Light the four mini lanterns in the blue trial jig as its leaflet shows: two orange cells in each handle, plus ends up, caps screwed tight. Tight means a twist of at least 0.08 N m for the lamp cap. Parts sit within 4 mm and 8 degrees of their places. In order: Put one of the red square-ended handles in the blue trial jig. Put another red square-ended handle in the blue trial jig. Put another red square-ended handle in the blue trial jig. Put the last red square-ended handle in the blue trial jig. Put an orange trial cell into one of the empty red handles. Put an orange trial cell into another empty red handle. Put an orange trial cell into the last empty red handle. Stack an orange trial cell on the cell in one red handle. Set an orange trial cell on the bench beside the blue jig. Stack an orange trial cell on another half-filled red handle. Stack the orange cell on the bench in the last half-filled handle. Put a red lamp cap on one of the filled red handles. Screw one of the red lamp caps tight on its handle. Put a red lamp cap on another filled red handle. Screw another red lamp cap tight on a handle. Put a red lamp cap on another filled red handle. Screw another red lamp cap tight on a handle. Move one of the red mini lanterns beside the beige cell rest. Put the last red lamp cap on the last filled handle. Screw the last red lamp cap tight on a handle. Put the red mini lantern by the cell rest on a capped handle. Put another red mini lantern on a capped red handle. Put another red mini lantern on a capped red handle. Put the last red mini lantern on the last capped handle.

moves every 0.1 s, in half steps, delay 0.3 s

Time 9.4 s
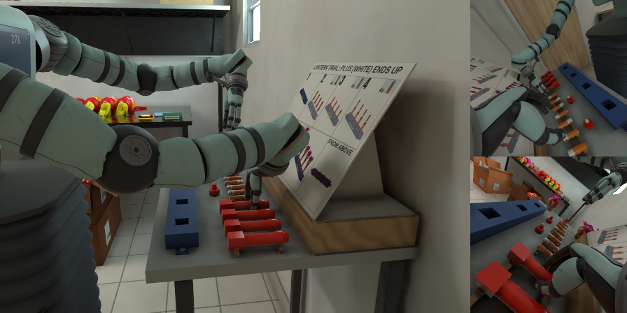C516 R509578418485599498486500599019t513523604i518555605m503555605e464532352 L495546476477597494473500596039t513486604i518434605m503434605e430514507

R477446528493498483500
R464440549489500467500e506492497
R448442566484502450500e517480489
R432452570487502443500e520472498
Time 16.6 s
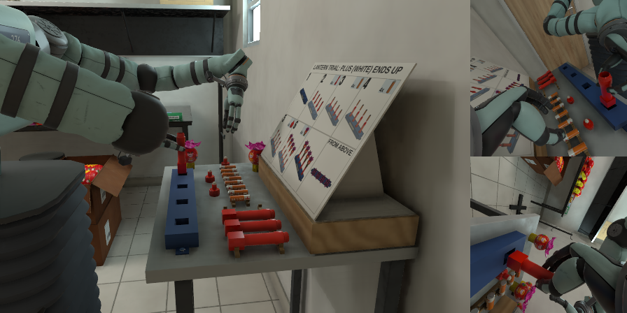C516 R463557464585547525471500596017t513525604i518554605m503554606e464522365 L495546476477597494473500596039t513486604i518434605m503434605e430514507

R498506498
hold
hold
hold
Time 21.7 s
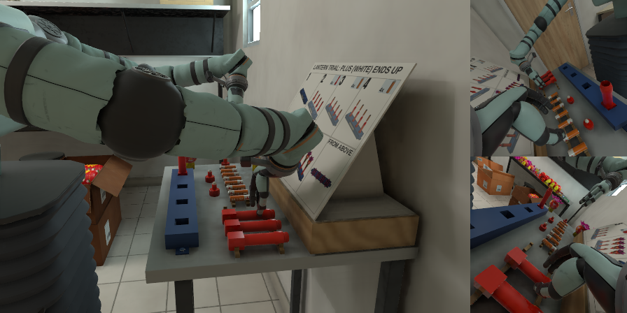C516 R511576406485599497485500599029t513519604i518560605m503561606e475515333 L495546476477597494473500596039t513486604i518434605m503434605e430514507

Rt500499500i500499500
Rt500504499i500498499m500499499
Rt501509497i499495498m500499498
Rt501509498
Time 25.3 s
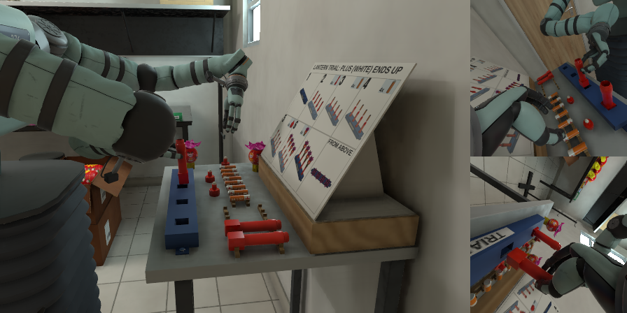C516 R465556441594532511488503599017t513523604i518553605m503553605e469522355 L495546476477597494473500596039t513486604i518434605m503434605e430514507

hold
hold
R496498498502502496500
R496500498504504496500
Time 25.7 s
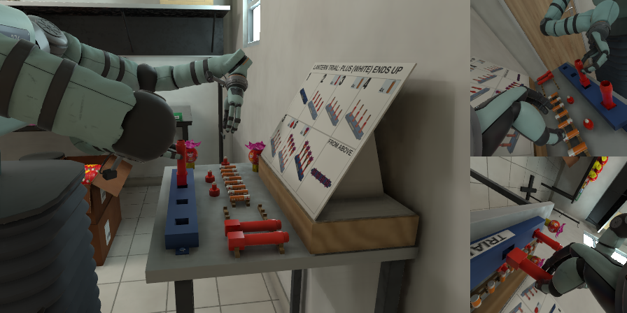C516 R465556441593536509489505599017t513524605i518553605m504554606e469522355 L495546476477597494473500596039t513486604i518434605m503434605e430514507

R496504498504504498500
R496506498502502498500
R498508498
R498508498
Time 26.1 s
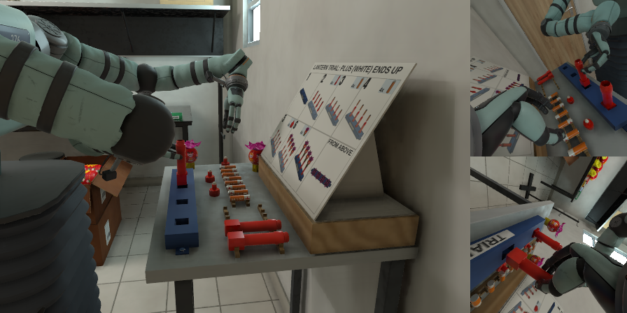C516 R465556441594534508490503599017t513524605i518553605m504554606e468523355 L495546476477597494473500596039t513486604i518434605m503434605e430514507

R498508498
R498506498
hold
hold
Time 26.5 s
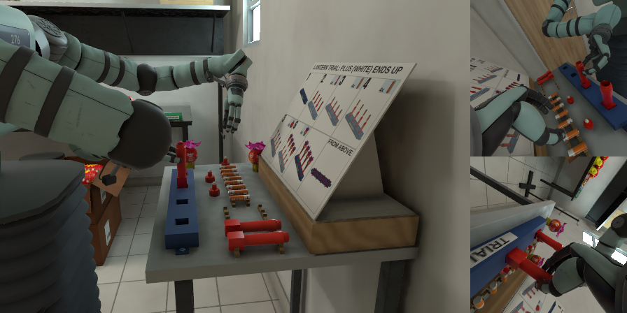C516 R465558441594533508491503600017t513524605i518553605m504554606e467525355 L495546476477597494473500596039t513486604i518434605m503434605e430514507

hold
R498502498502502500500
R498508498502504500500
R498510498e497502506
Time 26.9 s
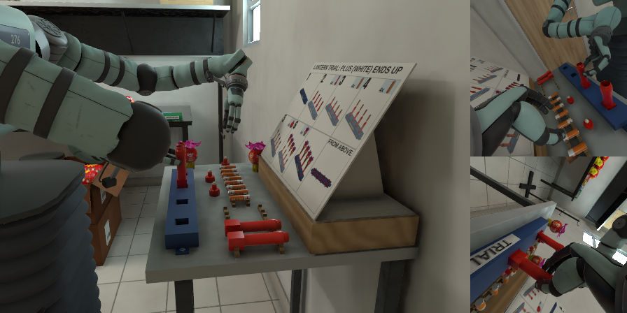C516 R465560441594533508491503600017t513524605i518553605m504554606e467525355 L495546476477597494473500596039t513486604i518434605m503434605e430514507

R498510498500502500500e500498504
R498508498
R498504498t500506498i500497499m500498499
Rt500502500i500499500m500499500
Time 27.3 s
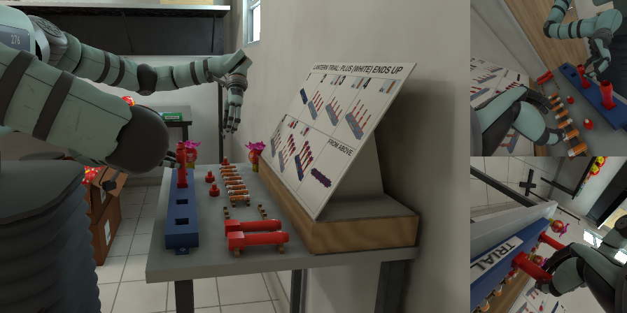C516 R465562441594533506493502600017t513524605i518553605m504554606e466527356 L495546476477597494473500596039t513486604i518434605m503434605e430514507

Rt500499500i500501500m500501500
Rt500499500i500501500m500502500
Rt500498500i500502500m500502500
Rt500498500i500502500m500503500
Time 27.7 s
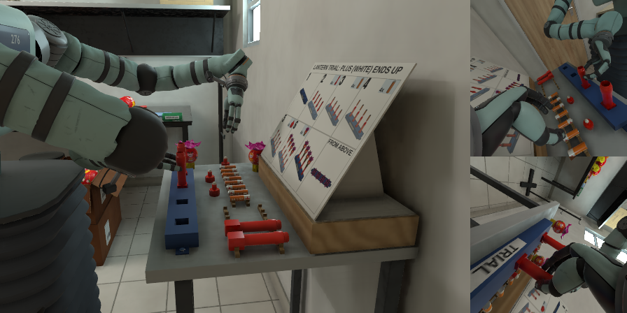C516 R465563440594534506493502600018t513523605i518553605m504554606e465527356 L495546476477597494473500596039t513486604i518434605m503434605e430514507

Rt500495500i500506500m500506500
hold
Rt500497500
hold
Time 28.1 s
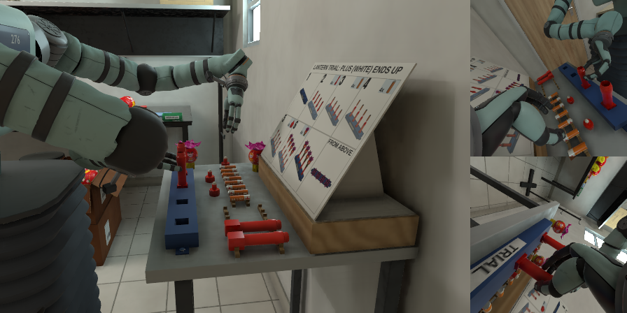C516 R465563441594534506493502600023t513521605i518556605m504557606e465527356 L495546476477597494473500596039t513486604i518434605m503434605e430514507

R496496498
R488490497t500500499m500499499
R476484496
R469480487497500510500
R470476477494500522500
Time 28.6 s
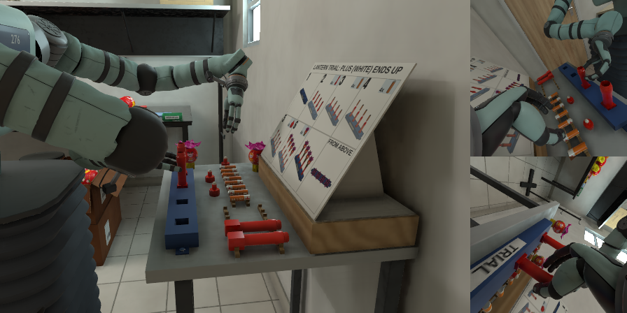C516 R465563440594534506493502600031t513517605i518560605m504561606e465527356 L495546476477597494473500596039t513486604i518434605m503434605e430514507

R479474460488500539500e515492465
R495480443485500555500e527478442
R524488430487500559500e540458415
R555494423487498559500e542438391
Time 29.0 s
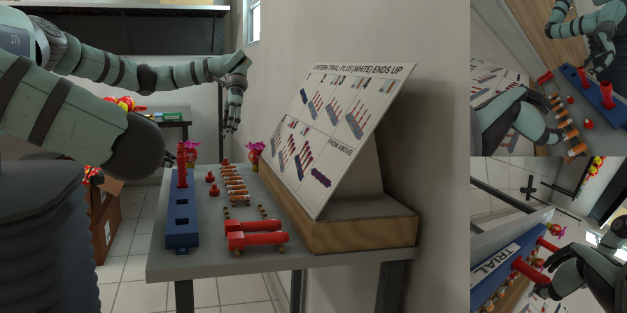C516 R459559438591541505493504600030t513518604i518560605m504560605e465529354 L495546476477597493473500596039t513486604i518434605m503434605e430514507

R577500423489498555500
R589504426494498550500
R597506428496500546500
R601508431498500544500
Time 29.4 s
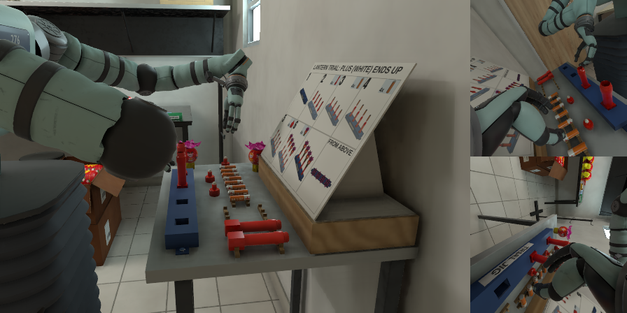C516 R463558424565576499488511599030t513518604i518560605m504560605e473521336 L495546476477597493473500596039t513486604i518434605m503434605e430514507

R600508437500500542500
R599506445500502540500e496482476
R599504453502504542500e500504500
R594506458502506542500
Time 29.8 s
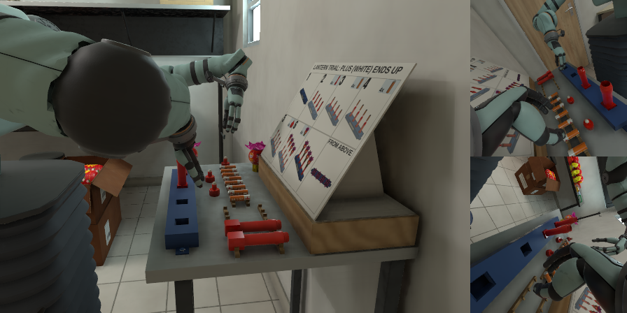C516 R483561408535594496483511598030t513517604i518560605m504560605e475508315 L495545476477597494473500596039t513486604i518434605m503434605e430514507

R581514465503506538500
R565522474503506532500
R538528483502504520500
R513526491501502508500
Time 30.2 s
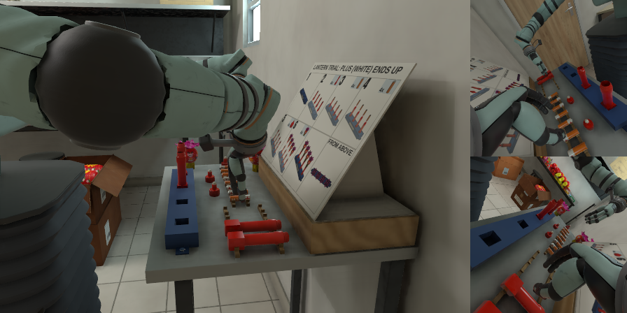C516 R505564397503600496483504598030t513517604i518560605m504560605e475507314 L495546476477597494473500596039t513486604i518434605m503434605e430514507

R500514496
hold
hold
R498498498
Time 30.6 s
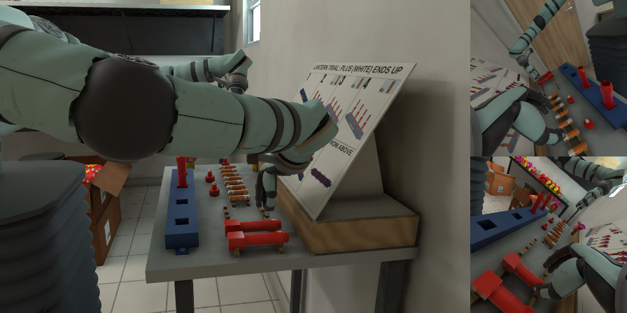C516 R514570394485599499485499599030t513517604i518560605m504560605e475512322 L495546476477597494473500596039t513486604i518434605m503434605e430514507

R498500498
R496510500
R494522499498500500500
R494526499
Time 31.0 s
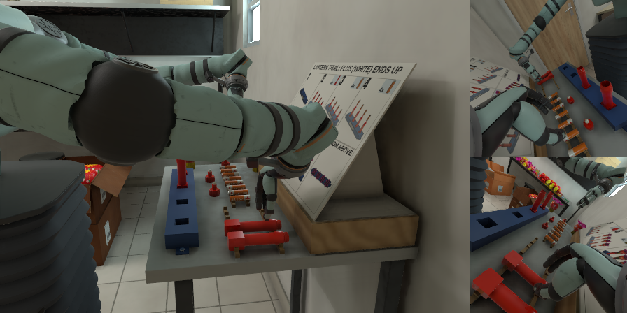C516 R514570394485599498486499599030t513517604i518560605m504560605e475512322 L495546476477597494473500596039t513486604i518434605m503434605e430514507

R494524499t500502500i500497500m500498500
R494518497t500507500i500492500m500492500
R496510498i500494500m500495500
Rt500504500i500498499m500499500
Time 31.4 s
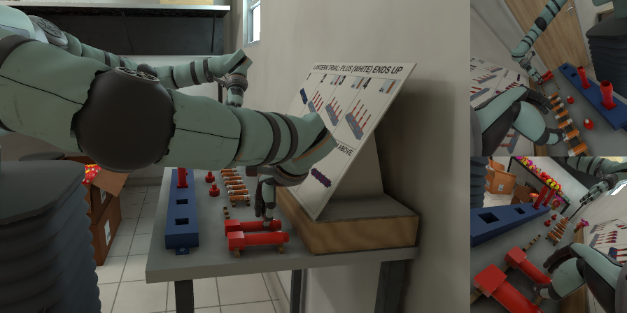C516 R513575394485599497485500599030t513517604i518560605m504560605e474515324 L495546476477597494473500596039t513486604i518434605m503434605e430514507

Rt501507499i500496499m500500499
hold
Ri500495499m500498500
R496496498t500506499i500494499m500497500
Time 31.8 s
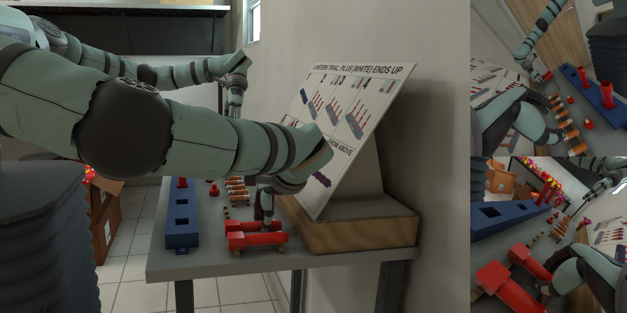C516 R513578394485599497485500599020t513522604i518555605m504555605e474517324 L495546476477597494473500596039t513486604i518434605m503434605e430514507

hold
Rt500507498
Rt500508498i499494498
hold
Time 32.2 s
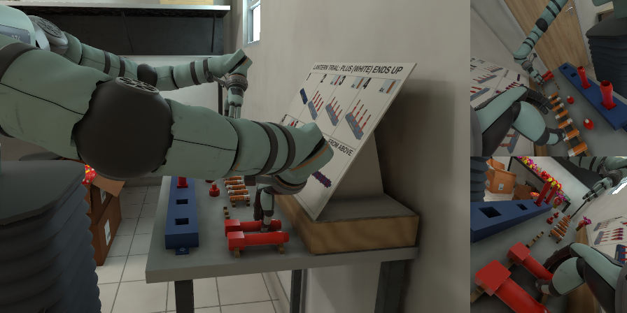C516 R513578394485599497485500599018t513524604i518554605m504555605e474516324 L495546476477597494473500596039t513486604i518434605m503434605e430514507

hold
hold
hold
R496484500
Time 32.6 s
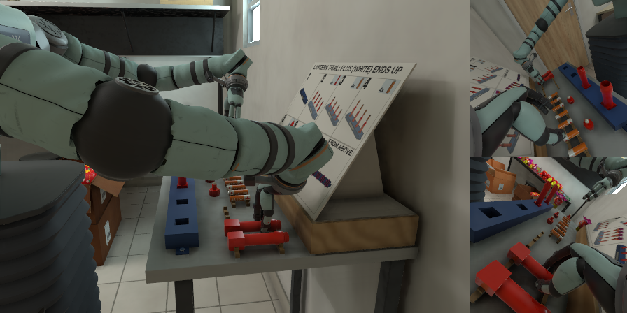C516 R513578394485599497486500599018t513524604i518554605m504554605e474516324 L495546476477597494473500596039t513486604i518434605m503434605e430514507

R496468502500500498500
R489456507499496490500
R480450516496494480500
R471446532491496463500e510450479
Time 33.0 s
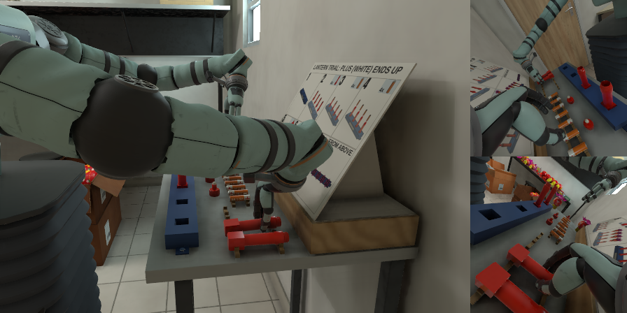C516 R513576394486599497486501599018t512524604i517554605m504554605e474516323 L495546476477597494473500596039t513486604i518434605m503434605e430514507

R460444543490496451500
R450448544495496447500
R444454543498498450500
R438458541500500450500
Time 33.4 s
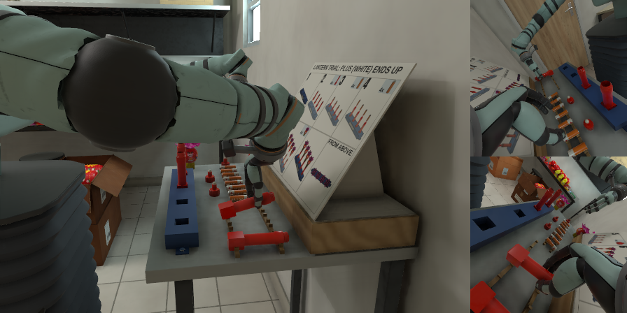C516 R509565399508599492483509598018t512524604i517554605m504554605e475508319 L495546476476597494473500596039t513486604i518434605m503434605e430514507

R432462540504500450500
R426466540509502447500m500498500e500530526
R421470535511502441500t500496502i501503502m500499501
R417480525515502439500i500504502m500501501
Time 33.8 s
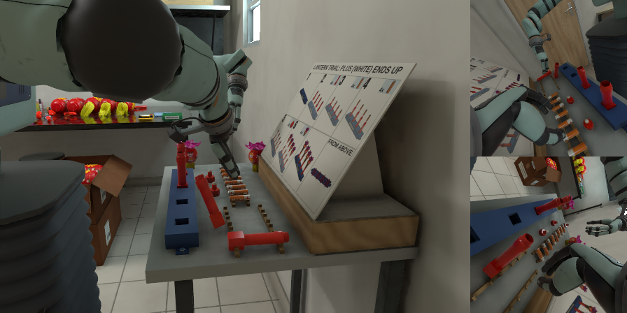C516 R497556409546588492487516598008t513530603i517549604m504553605e477498318 L495546476476597494473500596039t513486604i518434605m503434605e430514507

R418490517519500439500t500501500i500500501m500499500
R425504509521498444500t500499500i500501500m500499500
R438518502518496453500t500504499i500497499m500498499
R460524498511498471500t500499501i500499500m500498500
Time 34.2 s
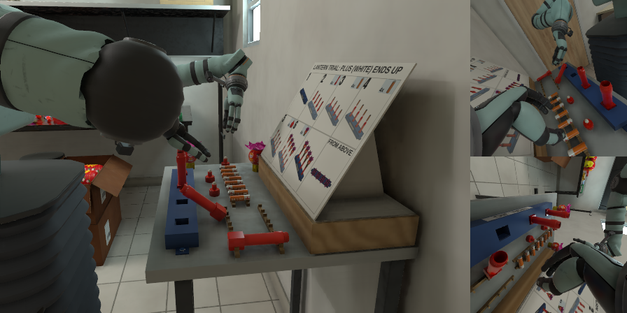C516 R481550416579561499494509599012t513527604i518551605m504552605e476508325 L495546476477597493473500596039t513486604i518434605m503434605e430514507

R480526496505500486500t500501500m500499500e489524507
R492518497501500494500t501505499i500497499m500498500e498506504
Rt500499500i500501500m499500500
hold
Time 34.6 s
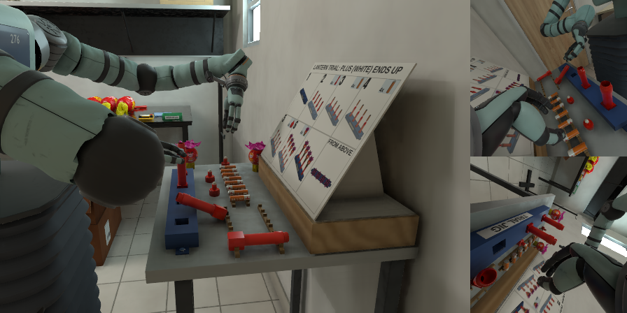C516 R470553417593536507493499600008t513529604i517550605m504550605e470526329 L495546476477597494473500596039t513486604i518434605m503434605e430514507

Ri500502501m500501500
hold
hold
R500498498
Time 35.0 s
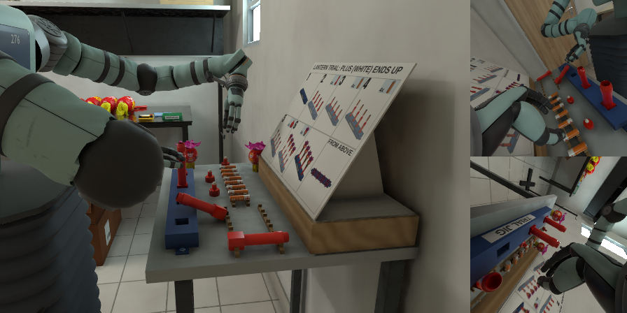C516 R469554417594535507493499600009t513529604i517550605m503550605e469527330 L495546476477597494473500596039t513486604i518434605m503434605e430514507

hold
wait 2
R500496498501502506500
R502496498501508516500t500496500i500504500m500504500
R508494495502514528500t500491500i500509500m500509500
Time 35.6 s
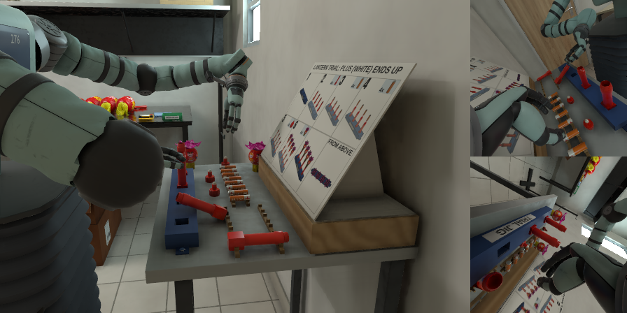C516 R470555417594535507493499600009t513528604i517550605m504550605e469527330 L495546476477597494473500596039t513486604i518434605m503434605e430514507

R521494488504518541500t500490500i500510500m500510500
R546494474507522553500e509476465
R568494462509526559500e517454447
R583494451511526559500
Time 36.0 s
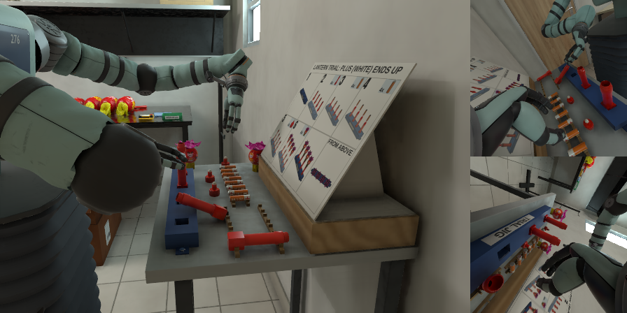C516 R471555417589546502499498600016t513525604i517554605m504554605e469528329 L495546476477597494473500596039t513486604i518434605m503434605e430514507

R589494444513524559500
R590494440515524560500
R588494440517524558500
R577498447517524554500
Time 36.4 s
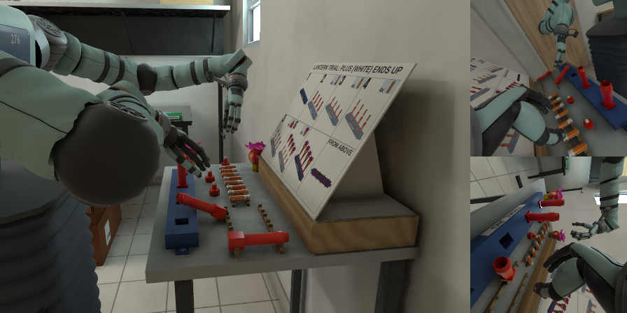C516 R484555409560579491519496598030t513518604i517561605m504561605e471520318 L495546476477597494473500596039t513486604i518434605m503434605e430514507

R564498458518522548500
R543498472513514533500
R524498484508508519500
R509496491503504508500
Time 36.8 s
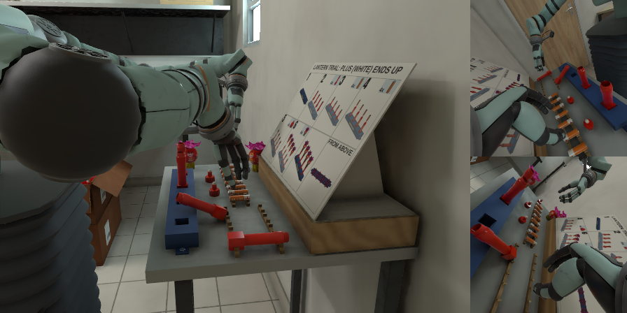C516 R502556397518598494538498592030t513518604i517561605m504561605e471509306 L495545476477597494473500596039t513486604i518434605m503434605e430514507

R498498496500502502500
hold
R496498500500500500500
hold
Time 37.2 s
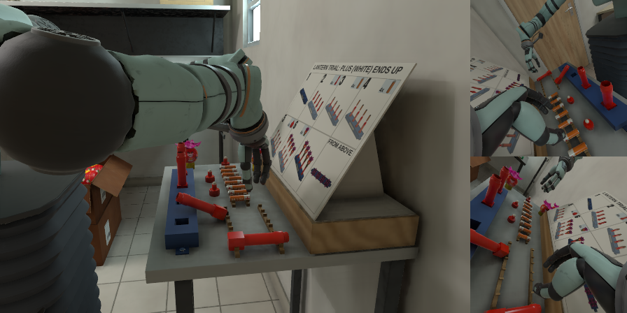C516 R509556393500600501546499589030t513518604i517561605m504561605e470508304 L495546476477597494473500596039t513486604i518434605m503434605e430514507

hold
R498498500500496502500
R494498501499490506500
R483498509499484510500
R470500519499476514500
